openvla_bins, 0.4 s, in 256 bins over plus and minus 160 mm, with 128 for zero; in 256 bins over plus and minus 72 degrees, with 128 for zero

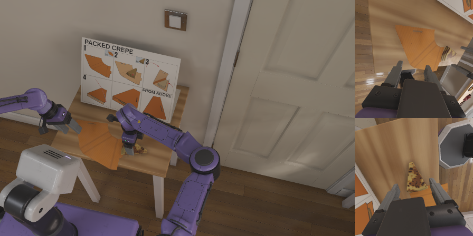R -177 101 1357, -3 52 85, -25 82 -51, 80. L -425 47 1346, 39 55 74, 89 -4 -45, 59. Base. Camera 1272, 3 -52 -85

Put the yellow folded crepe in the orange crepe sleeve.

128 134 135 128 128 128 217 128 128 128 128 128 128 160 128 128 128
